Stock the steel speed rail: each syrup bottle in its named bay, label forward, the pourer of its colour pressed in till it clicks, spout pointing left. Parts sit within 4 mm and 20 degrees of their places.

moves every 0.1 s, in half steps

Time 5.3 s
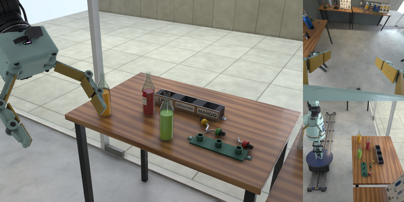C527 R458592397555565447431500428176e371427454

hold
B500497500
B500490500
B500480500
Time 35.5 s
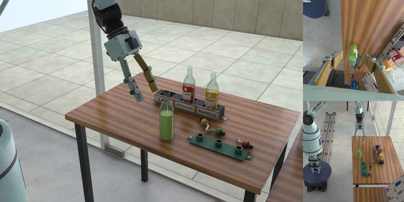C527 R496639541543585471556500583092e436458526

hold
hold
R508506495
R519514488
R538526475
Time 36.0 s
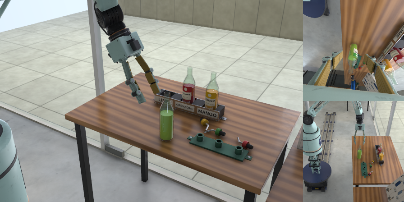C527 R499641539543585471556500583092e438459526

R553536464
R566544455
R568548453502500500483
R557540461
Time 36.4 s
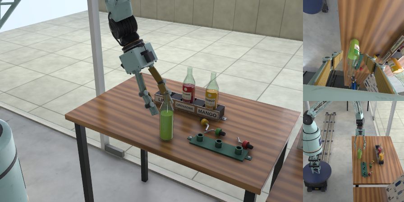C527 R513650530542586471556501583092e451466524

R541528471
R523514484
R513506491
hold
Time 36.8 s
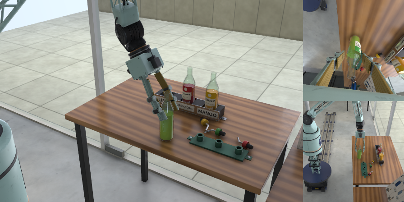C527 R517653527543586471556500583075e457469522

R500502500
hold
R500500500498500500472
hold
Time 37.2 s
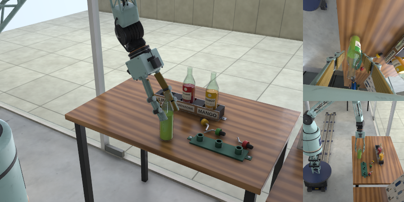C527 R517653527543585471556501583074e457469523

hold
hold
hold
hold
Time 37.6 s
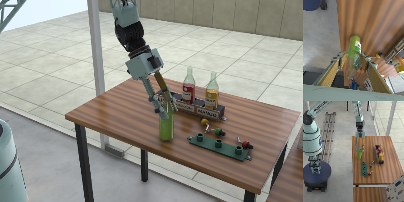C527 R517653527543585470556501583057e457469523

hold
hold
R500492500
R500478500502498500500
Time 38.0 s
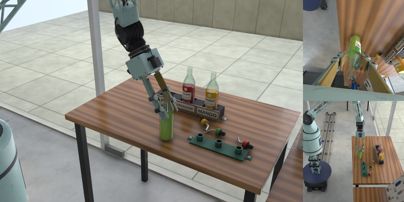C527 R517653527543585471556501583057e457469523

R500446502502494500500
R500420504500488500500
R497410508500478500500
R499424510500468500500
